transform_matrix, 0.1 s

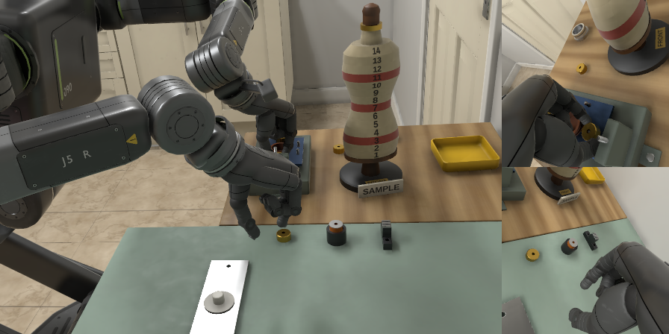R 479 -330 102, 0 1 -100, 83 56 0, 15, tips 15 26 124, 15 68 126, 7 43 74, -10 40 66, -21 39 60. L 473 -48 59, 0 0 -100, -68 -73 0, 9, tips 13 -30 124, 15 -63 125, 7 -44 67, -9 -40 60, -21 -39 54. Base. Camera 560 -923 518, -14 87 -48, 99 10 -10
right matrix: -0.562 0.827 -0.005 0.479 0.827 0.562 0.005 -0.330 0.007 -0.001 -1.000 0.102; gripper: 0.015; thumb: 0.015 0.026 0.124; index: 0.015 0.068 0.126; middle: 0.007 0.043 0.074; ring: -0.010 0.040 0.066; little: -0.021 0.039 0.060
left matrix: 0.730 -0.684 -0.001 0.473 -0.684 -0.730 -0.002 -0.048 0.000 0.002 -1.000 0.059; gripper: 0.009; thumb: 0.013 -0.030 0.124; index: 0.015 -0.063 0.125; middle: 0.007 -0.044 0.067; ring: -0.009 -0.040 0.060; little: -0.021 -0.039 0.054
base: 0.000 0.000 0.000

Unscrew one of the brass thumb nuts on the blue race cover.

right matrix: -0.562 0.827 -0.004 0.479 0.827 0.562 0.006 -0.329 0.007 -0.001 -1.000 0.103; middle: 0.006 0.044 0.074; ring: -0.010 0.040 0.065
left matrix: 0.781 -0.625 -0.002 0.474 -0.625 -0.781 -0.001 -0.048 -0.001 0.002 -1.000 0.059; gripper: 0.010; thumb: 0.014 -0.028 0.124; middle: 0.007 -0.044 0.068; ring: -0.009 -0.040 0.061; little: -0.021 -0.039 0.055
